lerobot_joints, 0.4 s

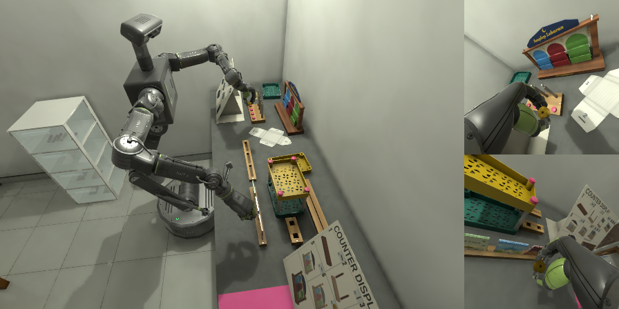R joints 33 98 -60 92 70 -31 41, 396 -620 114, 0 0 -100, 88 -47 0, 20, tips 15 28 124, 23 63 126, 6 63 125, -10 43 56, -22 42 51. L joints 90 22 -96 100 56 -100 114, 515 85 182, 0 0 -100, -80 -60 1, 20, tips 15 -28 124, 23 -62 125, 6 -63 125, -10 -43 56, -22 -42 51. Torso joints 453. Base. Camera 372 -1116 925, 0 72 -69, 99 -8 -8
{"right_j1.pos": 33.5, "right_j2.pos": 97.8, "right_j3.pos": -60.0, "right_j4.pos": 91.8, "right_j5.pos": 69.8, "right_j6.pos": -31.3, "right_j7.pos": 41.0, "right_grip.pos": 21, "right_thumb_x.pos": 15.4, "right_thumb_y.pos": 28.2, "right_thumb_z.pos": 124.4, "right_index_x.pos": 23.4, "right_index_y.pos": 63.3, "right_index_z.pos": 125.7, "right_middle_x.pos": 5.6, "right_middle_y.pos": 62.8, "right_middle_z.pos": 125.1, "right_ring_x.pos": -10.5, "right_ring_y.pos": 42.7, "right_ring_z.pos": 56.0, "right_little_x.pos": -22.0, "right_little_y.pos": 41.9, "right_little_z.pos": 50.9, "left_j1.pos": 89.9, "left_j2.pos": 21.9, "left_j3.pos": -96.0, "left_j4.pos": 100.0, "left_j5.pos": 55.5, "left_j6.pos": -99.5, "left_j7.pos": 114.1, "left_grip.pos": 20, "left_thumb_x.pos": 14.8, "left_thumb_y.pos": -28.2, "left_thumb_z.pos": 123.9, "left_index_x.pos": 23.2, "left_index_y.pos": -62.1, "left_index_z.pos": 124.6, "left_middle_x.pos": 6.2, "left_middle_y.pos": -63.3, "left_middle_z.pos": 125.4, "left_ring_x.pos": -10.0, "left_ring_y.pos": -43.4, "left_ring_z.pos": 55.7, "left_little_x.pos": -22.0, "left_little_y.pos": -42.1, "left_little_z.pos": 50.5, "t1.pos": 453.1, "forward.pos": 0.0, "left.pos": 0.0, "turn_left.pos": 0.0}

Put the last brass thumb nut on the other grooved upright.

{"right_j1.pos": 38.2, "right_j2.pos": 94.2, "right_j3.pos": -51.7, "right_j4.pos": 102.1, "right_j5.pos": 65.9, "right_j6.pos": -45.4, "right_j7.pos": 41.9, "right_grip.pos": 6, "right_thumb_x.pos": 16.8, "right_thumb_y.pos": 42.1, "right_thumb_z.pos": 120.9, "right_index_x.pos": 22.6, "right_index_y.pos": 55.5, "right_index_z.pos": 123.4, "right_middle_x.pos": 6.1, "right_middle_y.pos": 57.5, "right_middle_z.pos": 122.9, "right_ring_x.pos": -10.8, "right_ring_y.pos": 43.0, "right_ring_z.pos": 55.6, "right_little_x.pos": -21.3, "right_little_y.pos": 41.1, "right_little_z.pos": 51.4, "left_j1.pos": 94.5, "left_j2.pos": 30.4, "left_j3.pos": -95.0, "left_j4.pos": 96.3, "left_j5.pos": 57.8, "left_j6.pos": -97.1, "left_j7.pos": 105.6, "left_grip.pos": 5, "left_thumb_x.pos": 14.6, "left_thumb_y.pos": -41.3, "left_thumb_z.pos": 120.1, "left_index_x.pos": 22.5, "left_index_y.pos": -57.5, "left_index_z.pos": 123.1, "left_middle_x.pos": 6.1, "left_middle_y.pos": -54.7, "left_middle_z.pos": 121.8, "left_ring_x.pos": -10.2, "left_ring_y.pos": -43.6, "left_ring_z.pos": 55.6, "left_little_x.pos": -21.5, "left_little_y.pos": -41.7, "left_little_z.pos": 50.9, "t1.pos": 450.3, "forward.pos": -0.1, "left.pos": 0.0, "turn_left.pos": 0.0}
